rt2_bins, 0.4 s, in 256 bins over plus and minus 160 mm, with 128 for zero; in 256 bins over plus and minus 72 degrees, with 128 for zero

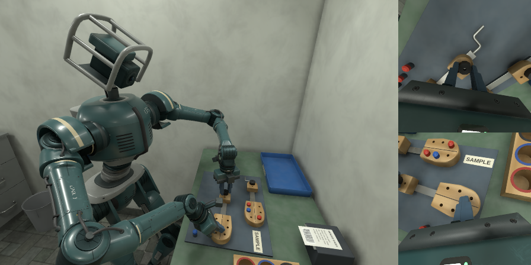R 471 18 52, 44 46 -77, 71 -70 -1, 0. L 414 214 58, 0 0 -100, 67 75 0, 28. Base. Camera 645 -484 678, -43 81 -40, 88 47 0

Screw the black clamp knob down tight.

0 128 128 128 128 128 128 255 128 128 128 128 128 179 166 128 128 128
